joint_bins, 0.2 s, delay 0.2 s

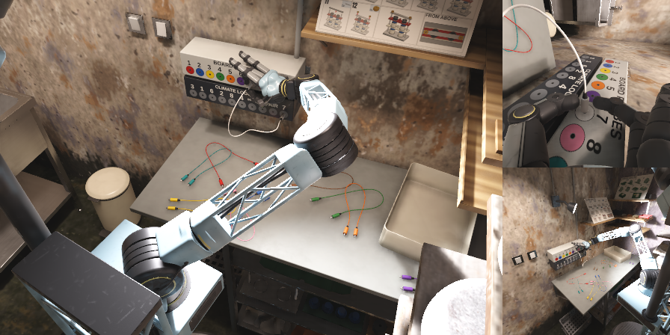R joints 41 61 64 89 24 45 -106, 830 210 352, 11 93 -36, -5 37 93, 21, tips 0 -23 158, 30 125 157, 0 21 160, -30 118 163. Torso joints 595. Base. Camera -249 -486 1239, 59 37 -72, 52 -85 -2

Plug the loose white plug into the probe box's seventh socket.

133 128 132 137 131 116 123 34 128 128 128 128 127 129 128 128 128 128 128 128 128 128 128 128
